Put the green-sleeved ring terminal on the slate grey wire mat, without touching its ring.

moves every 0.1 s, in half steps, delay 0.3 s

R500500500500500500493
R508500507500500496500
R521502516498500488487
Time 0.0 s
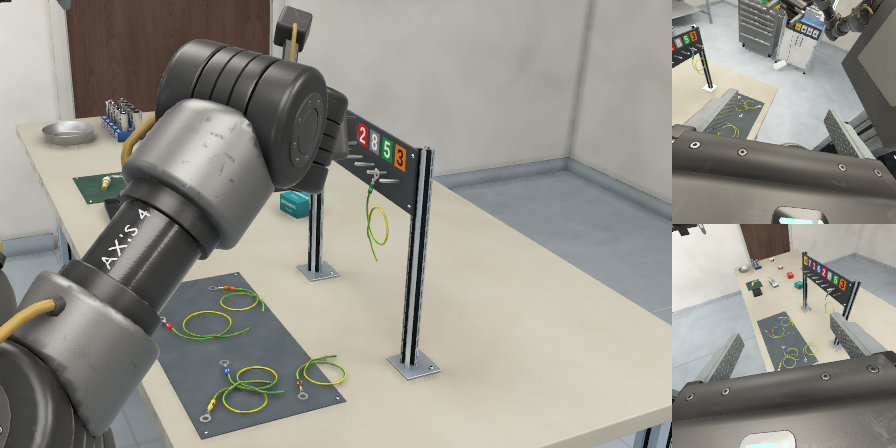C523 R486564443488533594598492516110e459573337 L397552541555534424420495440110e303560590

R537508532497502479500
R551516549496504470493
R558524568502508467500
R558534585504512467493
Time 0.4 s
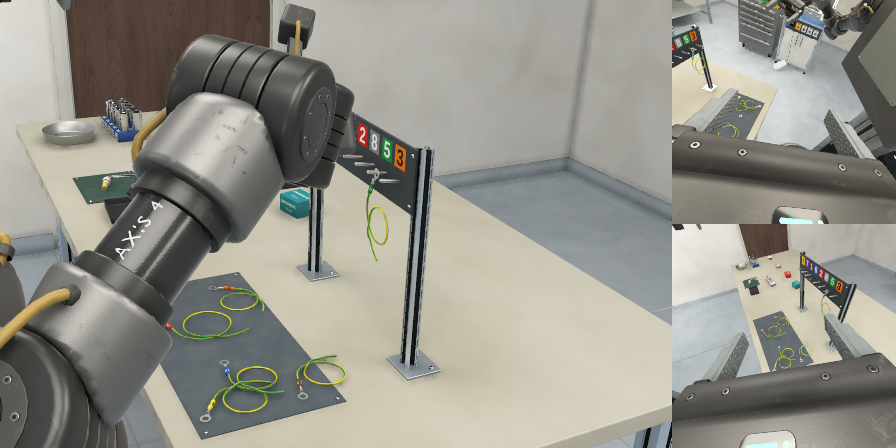C523 R489564445490534593598487516097e461572338 L397552541555534424420495440110e303560590

R549544594510518473500
R540550597517522481494
R524550594522526490500
R512550590522530499493
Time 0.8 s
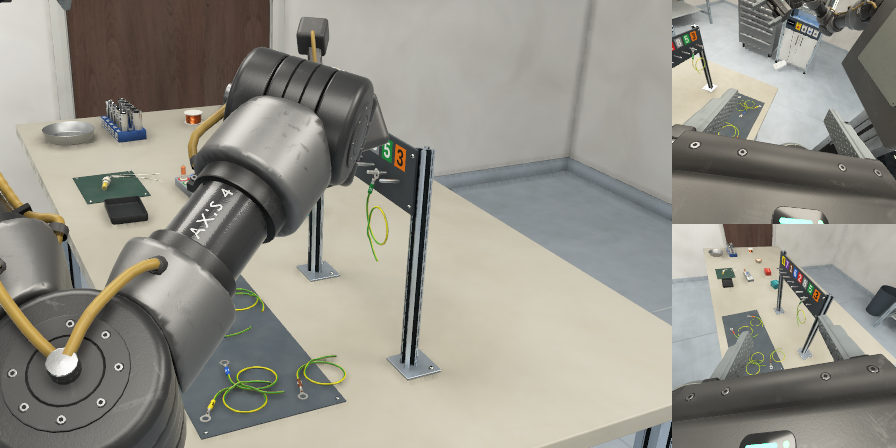C523 R500570459502534594593466510083e469570343 L397552541555534424420495440110e303560590

R504546583524530505500e433624596
R501542573524530509493
R499540567524532514500
R498536561522532518493
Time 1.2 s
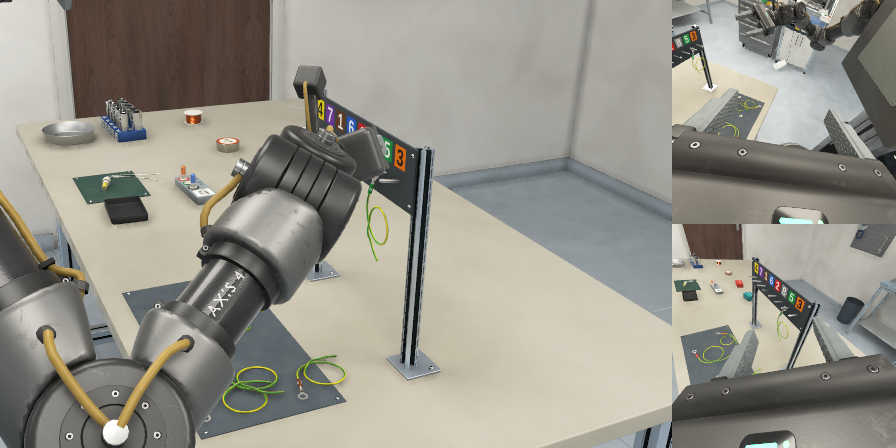C523 R505580478521521596591461488070e467590359 L397552541555534424420495440110e303560590

R497532555521530520500
R497530550521530520494
R496528549521530520500
R496524546519530521493
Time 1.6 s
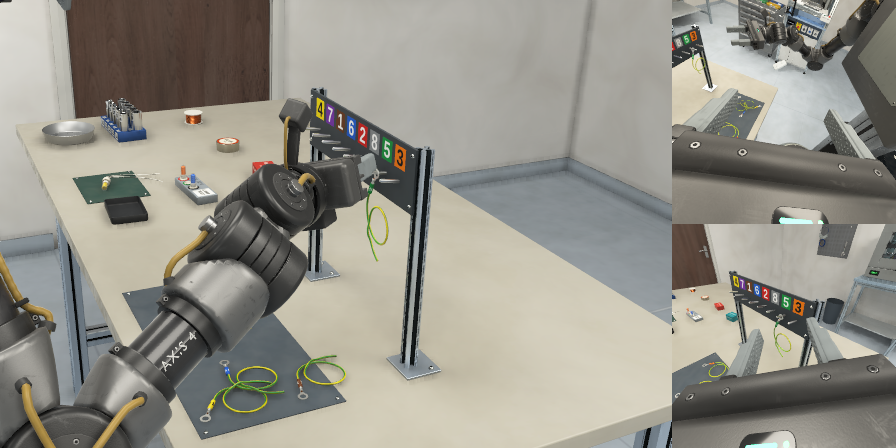C523 R506587491539509592590473465056e451610378 L397552541555534424420495440110e303560590

R498522545517530522500
R499520542517530522493e428516583
R501518541517530522500e481504543
R501518538516530523500e528496521
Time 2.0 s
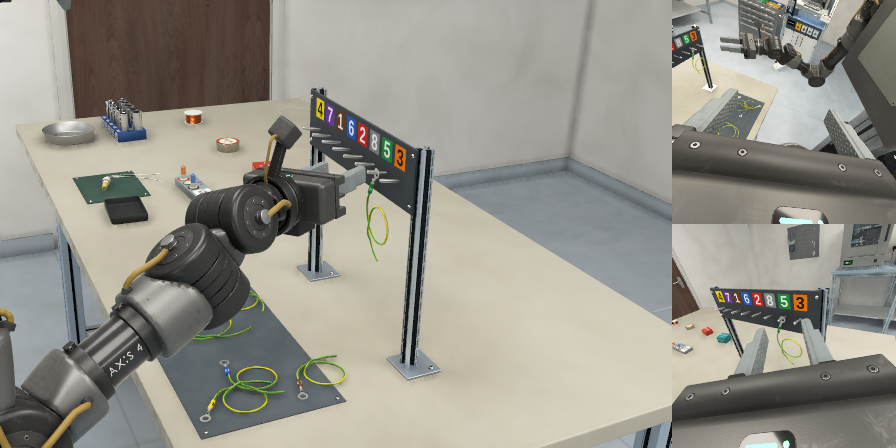C523 R505592501556503583583492445043e432621398 L397552541555534424420495440110e303560590

R502518536516530523500e543492526
R503518533514530524500e535490545
R501512530512526521500e524490553
R500506523510520517500e513492550
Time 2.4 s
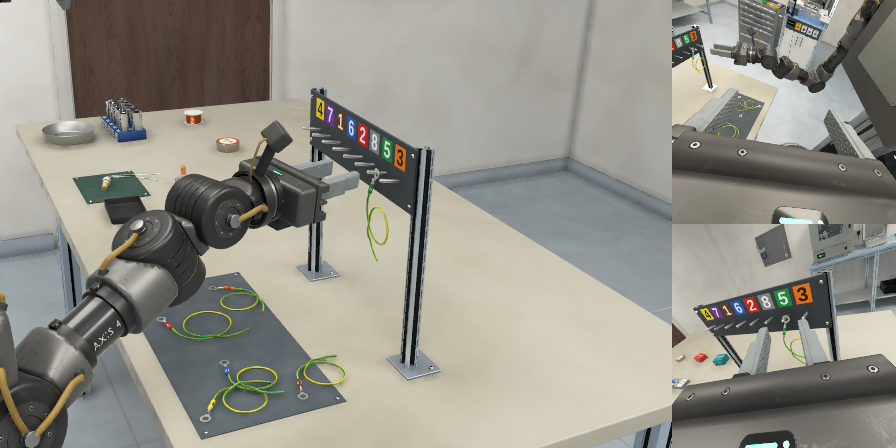C523 R506596509570504571570511430036e427622409 L397552541555533424420495440110e303560590

R501504513506512510500e505494534
hold
R502500499501502502500
hold
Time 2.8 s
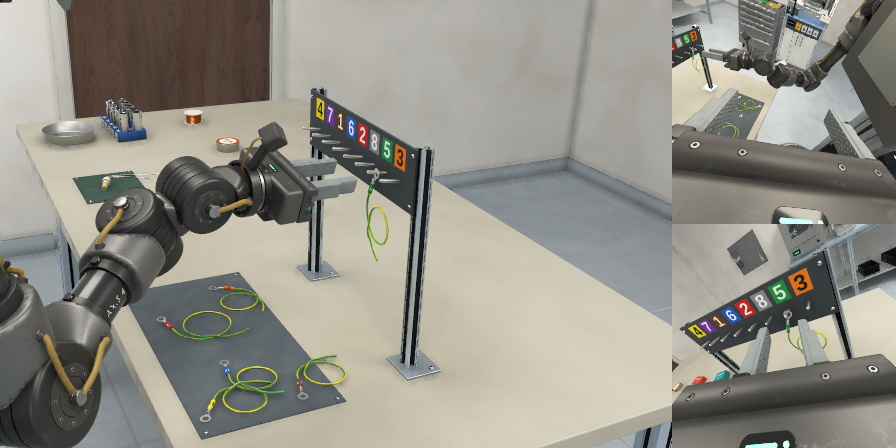C523 R506598515580509560556526421036e433620418 L397552541555533424420495440110e303560590

hold
R501508506505506497480
R502516512512512493500
R508526518520518491500
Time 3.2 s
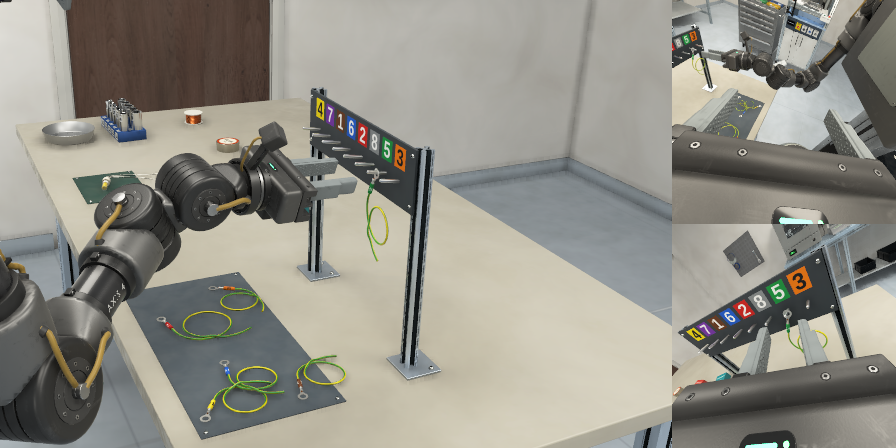C523 R506599515581509558555527421036e433620420 L397552541555534424420495440110e303560590

R513530523525522488500
R521530525527524487500
R526524525527522487500
R529512523519516489500
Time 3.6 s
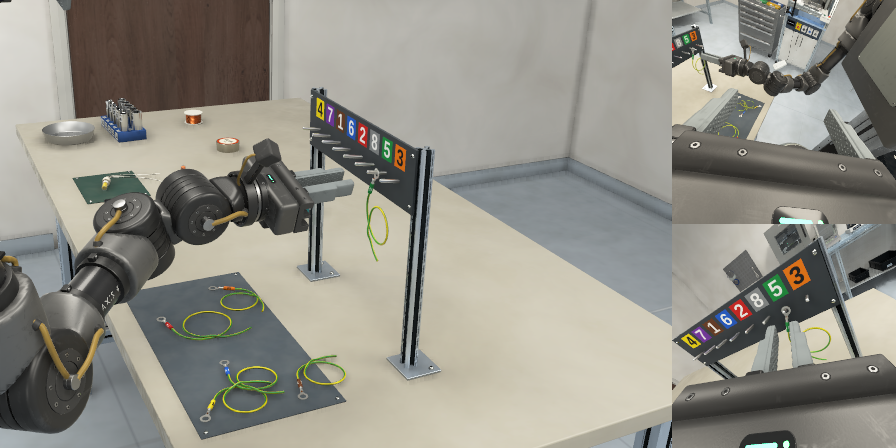C523 R507602517586500551549532419016e429620424 L397552541555534424420495440110e303560590

R532506519510510494500
R531500514
R527500510
R516500507
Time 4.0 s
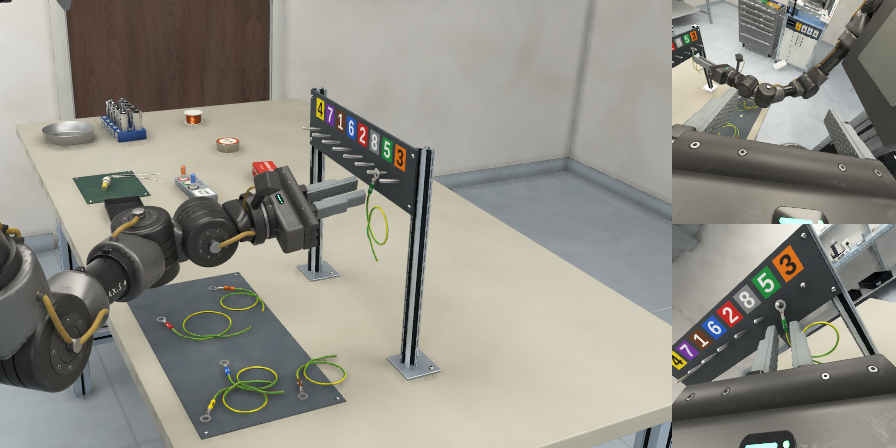C523 R513606522591485538541541419016e426617437 L397552541555534424420495440110e303560590

hold
hold
R499500498500500500484
hold
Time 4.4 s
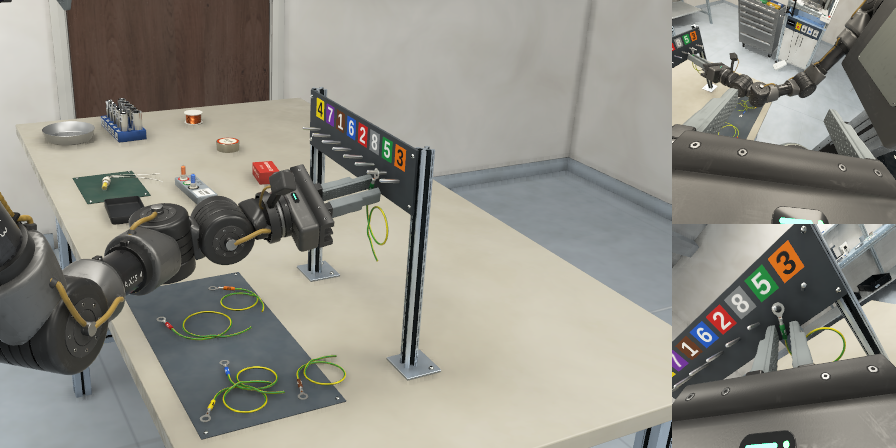C523 R517606524591484537540542419016e429614441 L397552541555534424420495440110e303560590

hold
R500500500
hold
hold
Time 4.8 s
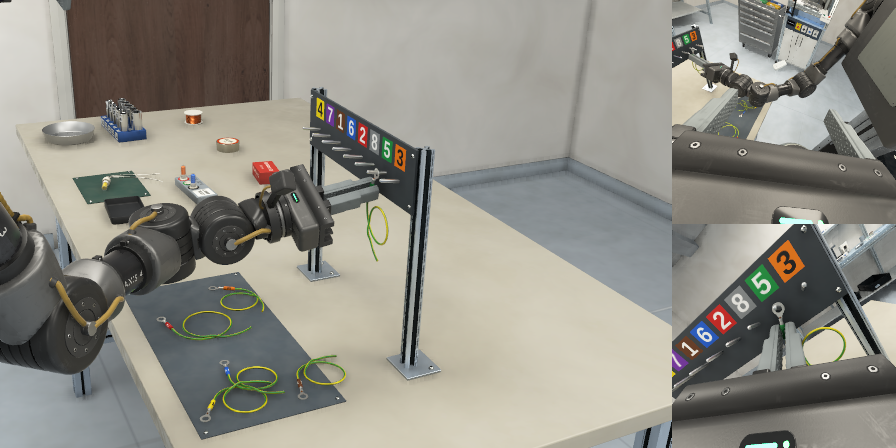C523 R517606524591484537540542419005e429614441 L397552541555534424420495440110e303560590

R490496494
R477494488
R467494482
R461494481500498500500
R457498481495490507500
R453504483489480513500
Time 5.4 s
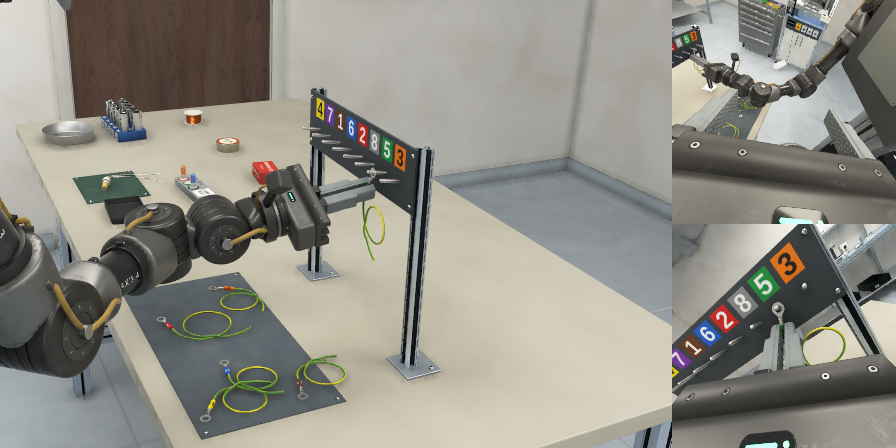C523 R515606523592485537540542418005e428615440 L397552541555533424420495440110e303560590

R451510487484474516500
R449516488482472517500
R447520489479470516500
R447524491479470516500
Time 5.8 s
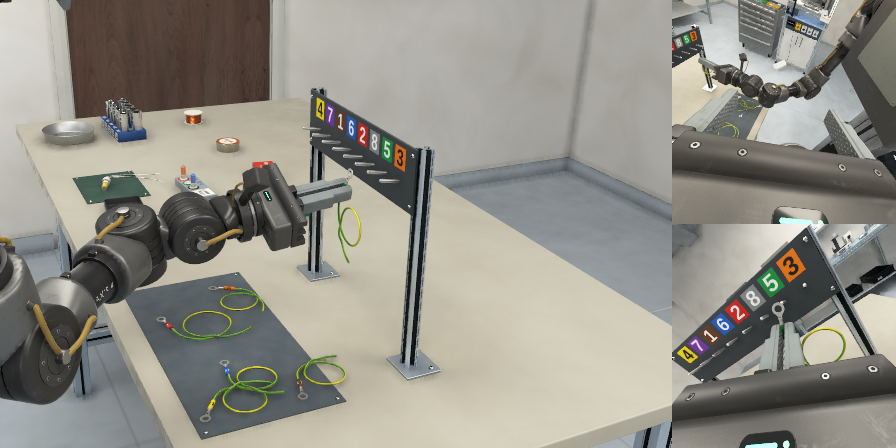C523 R506606520589490544543541420005e424619432 L397552541555533424420495440110e303560590

R448528493477470516500
R448530493477470516500
R447532491476470514500
R445534492476472514500
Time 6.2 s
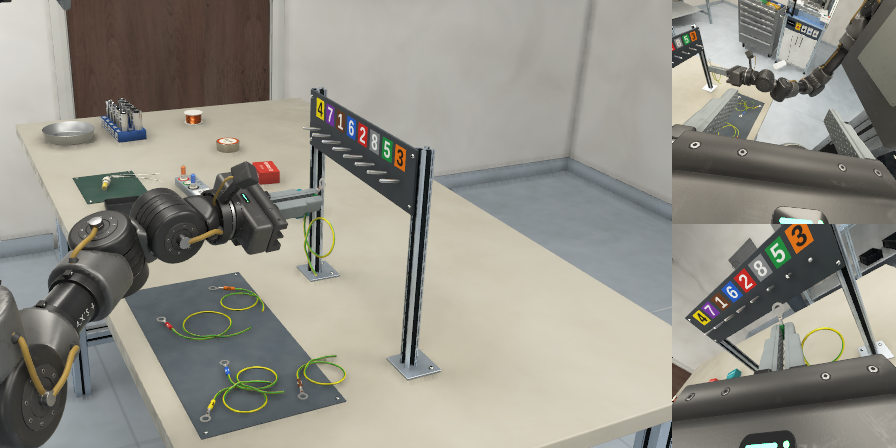C523 R496610518579508561555536424005e424622418 L397552541555533424420495440110e303560590

R443538493473472513500
R443540493470474512500
R445542492469476511500
R443544493469478511500
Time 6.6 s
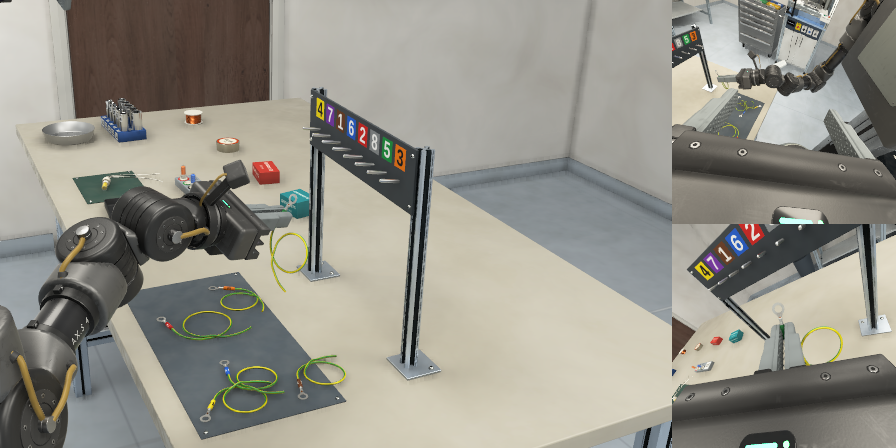C523 R485616517564526572566530431005e428622408 L397552541555533424420495440110e303560590

R443546493467478510500
R443546493467480510500e541490499
R443550493464482509500e559484506
R446554494464486509500e557482516
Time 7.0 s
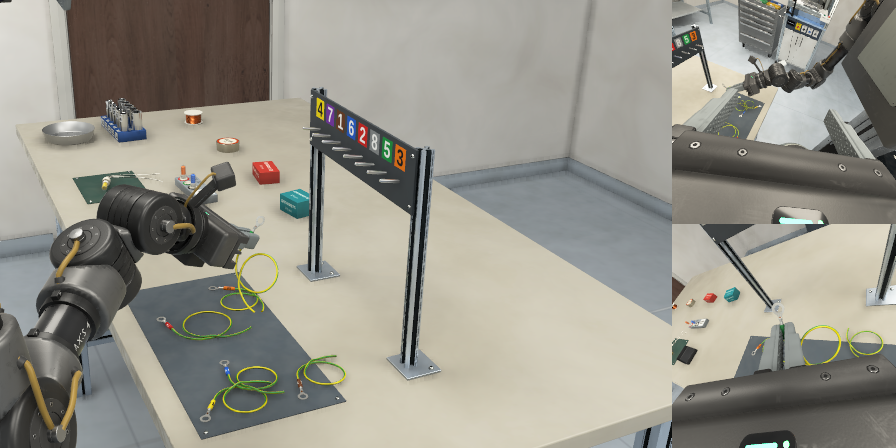C523 R474624515549546574575522437005e431621403 L397552541555533424420495440110e303560590

R448558493461488508500e531488526
R449560492461492508500e495500535
R453562490461494508500e471510542
R458560492464498509500e465510543
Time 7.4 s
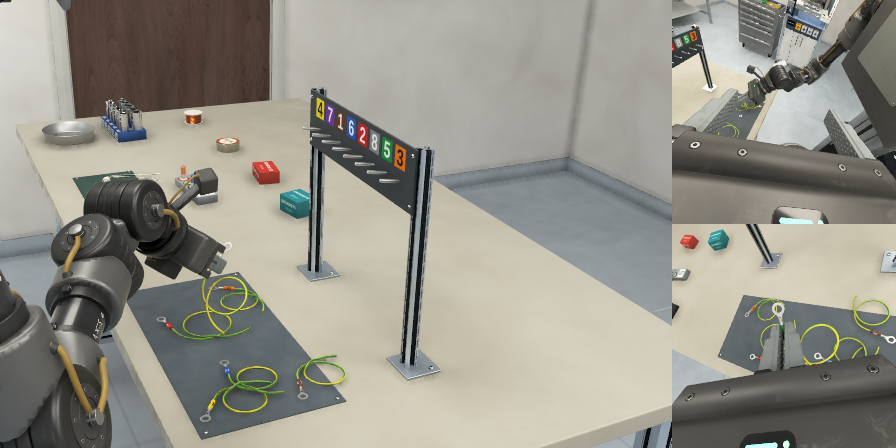C523 R462634514536566566581513443005e441619403 L397552541555534424420495440110e303560590

R474550492472500507500e476506530
R487538494484500504500e485502518
R497522495492500502500
hold
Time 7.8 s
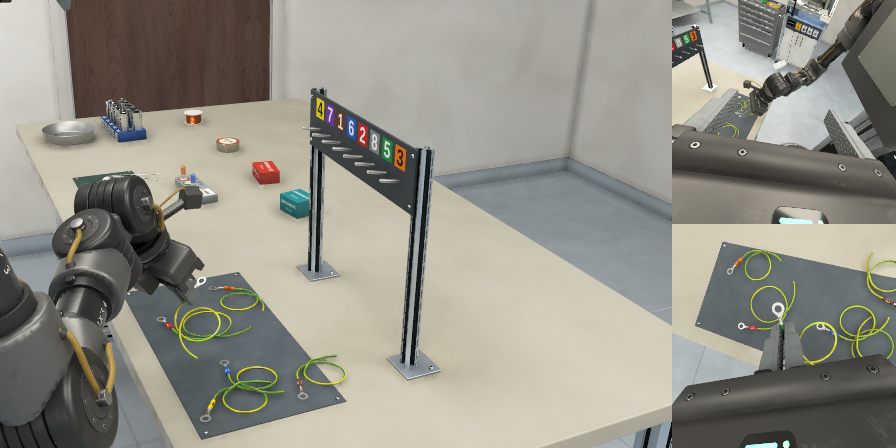C523 R453647513530583548583503444005e439619411 L397552541555534424420495440110e303560590

hold
hold
hold
R502514499495500503500
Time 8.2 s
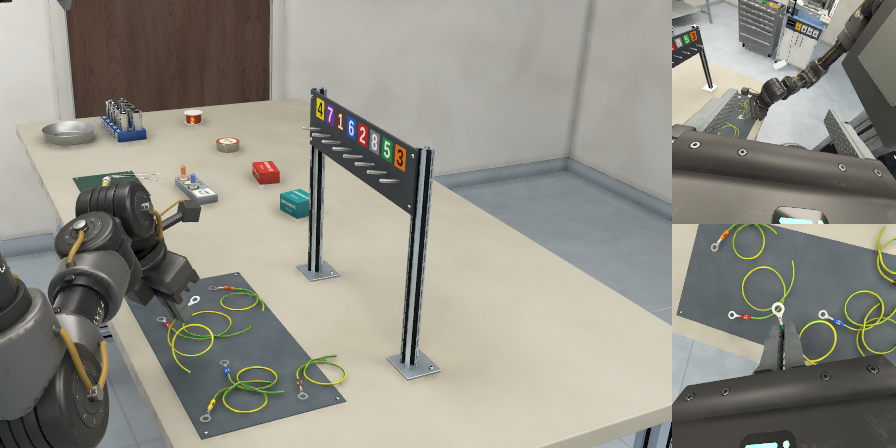C523 R451652512527587541583500444005e436620413 L397552541555534424420495440110e303560590

R501530497490500506500
R500544496486500508500
R500546496484500509500
R500544496486498508500
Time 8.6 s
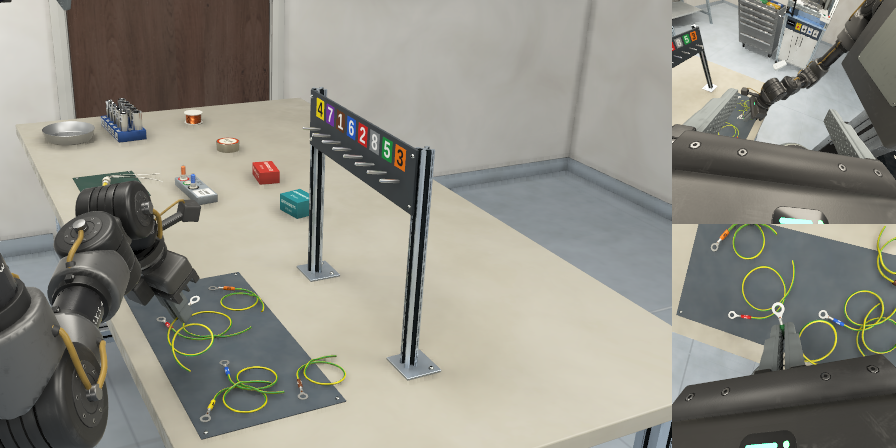C523 R452653512527587540583500444005e435620413 L397552541555534424420495440110e303560590

R500536496490500506500e489500513
R500528496495500503500e503500505
R502520496
R501512497
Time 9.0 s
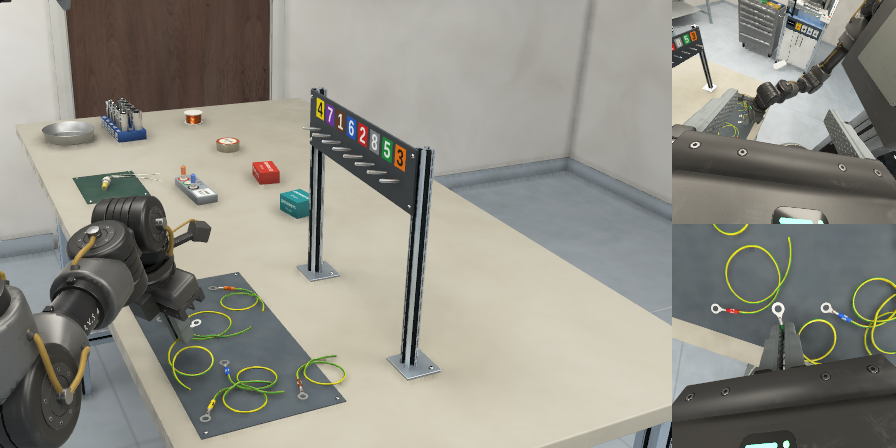C523 R451662511521592531583500444005e428621418 L397552541555534424420495440110e303560590

hold
hold
R500502500500500500512
hold
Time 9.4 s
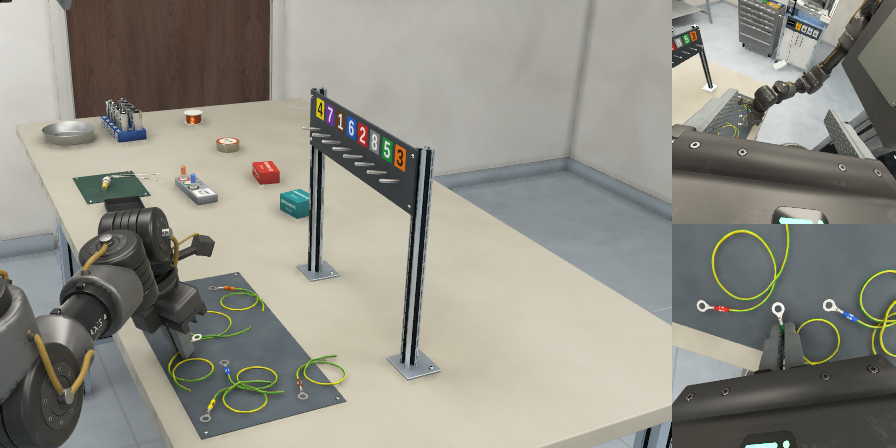C523 R452666511520593529583500444005e428621418 L397552541555534424420495440110e303560590

R500500500
hold
R500492500
R499476498
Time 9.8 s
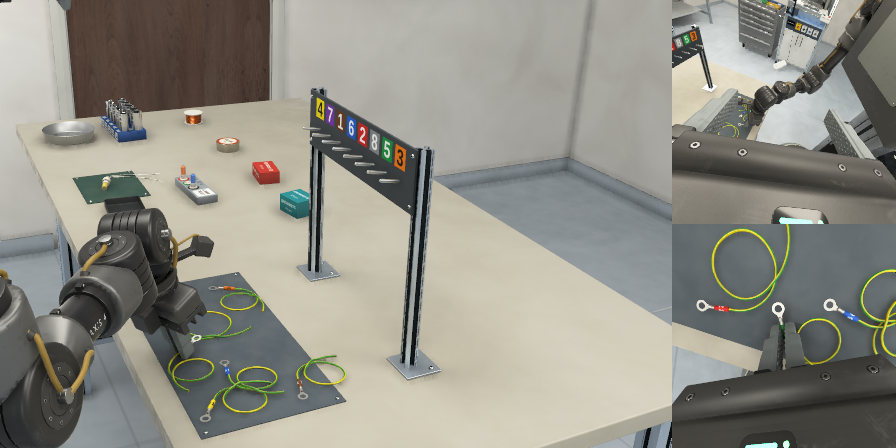C523 R451666511520593529583500444013e429621418 L397552541555533424420495440110e303560590

R497452495503500498524
R493428488510500494500
R488416479515500489535
R483416475518500487500
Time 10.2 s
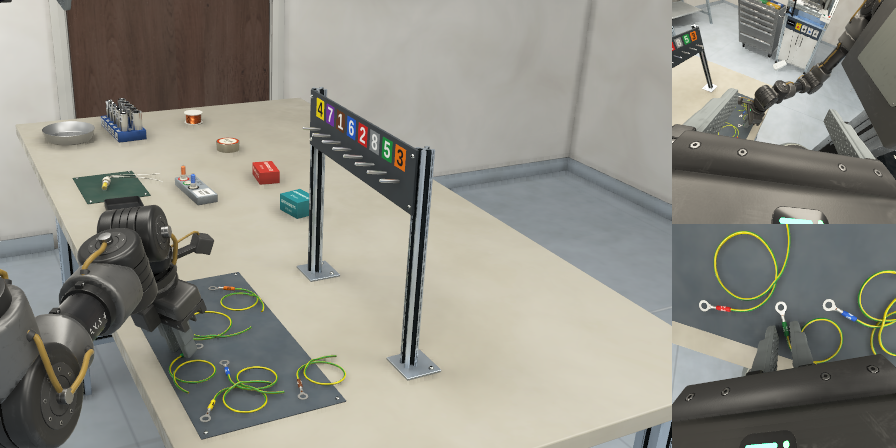C523 R451664511520593529583500444017e428621418 L397552541555534424420495440110e303560590

R485428474517500490515
R488448479512500493500
R491472489507500496500
R495488496
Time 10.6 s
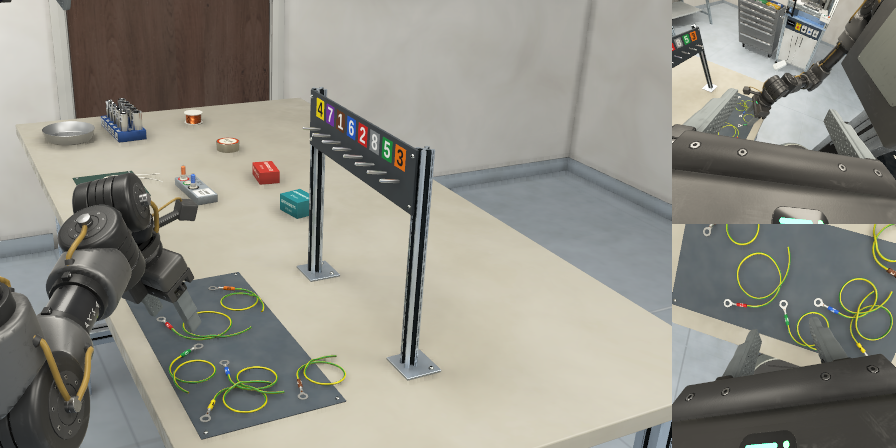C523 R449649507526589538583499444066e433621412 L397552541555533424420495440110e303560590

hold
hold
hold
hold
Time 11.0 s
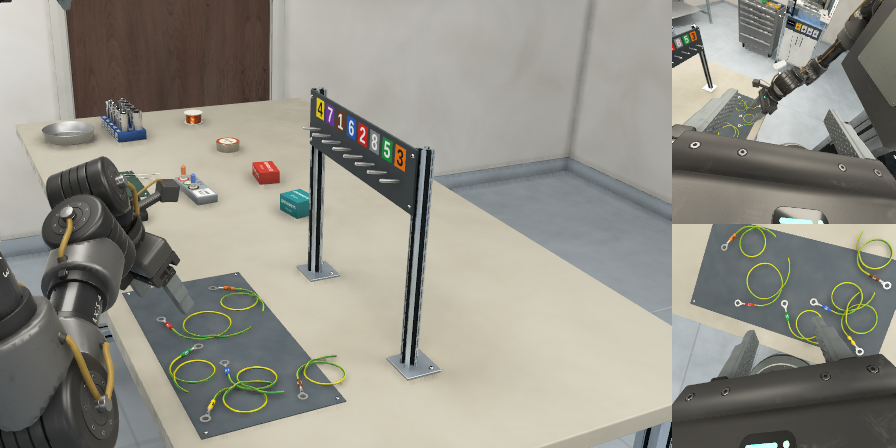C523 R447642504529585543583500444070e440619407 L397552541555533424420495440110e303560590

hold
hold
hold
hold
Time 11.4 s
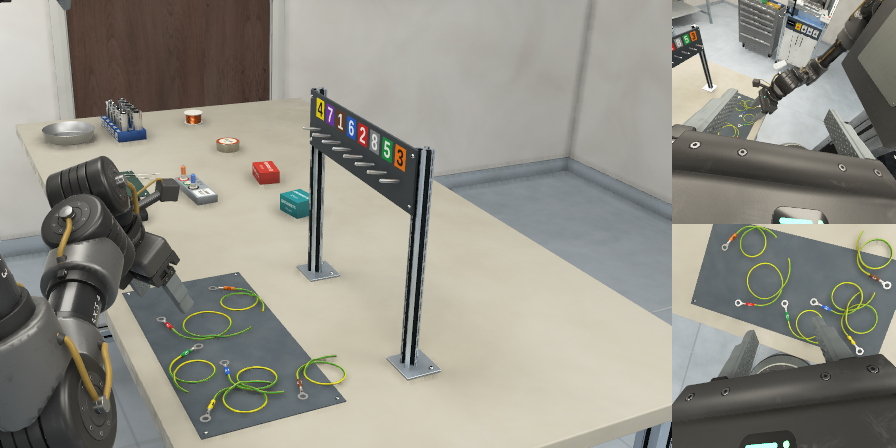C523 R447641504529585543583500444070e439619407 L397552541555534424420495440110e303560590

hold
hold
hold
hold
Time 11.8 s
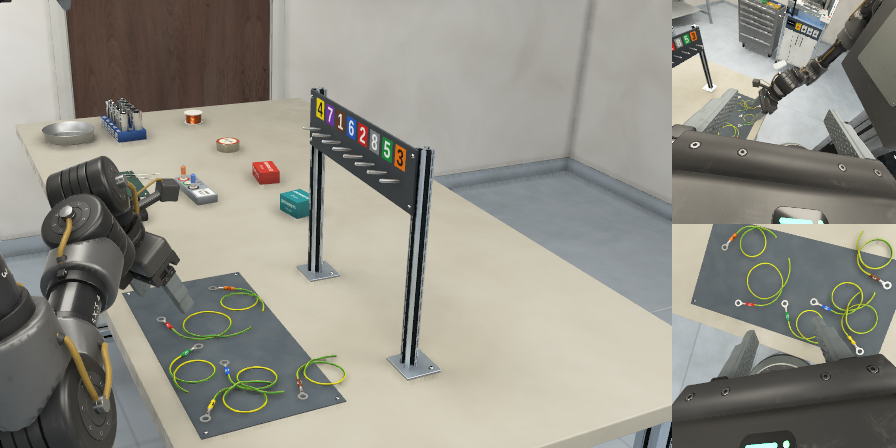C523 R447642504529585543583500444070e439619407 L397552541555534424420495440110e303560590

done
